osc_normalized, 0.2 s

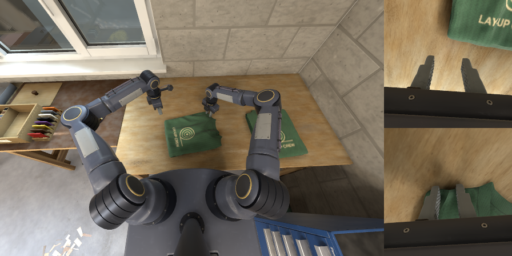R 597 -145 775, 0 1 -100, -77 -64 0, 24. L 542 168 913, 0 0 -100, -96 -26 0, 40. Base. Head -2 61. Camera 40 -2 1584, 48 -2 -88, -4 -100 0

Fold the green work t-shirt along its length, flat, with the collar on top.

[0.001, 0.002, 0.000, -0.006, -0.006, -0.001, 0.62, 0.000, 0.000, 0.000, 0.000, 0.000, 0.000, 0.27, 0.000, 0.000, 0.000, 0.000, 0.000]
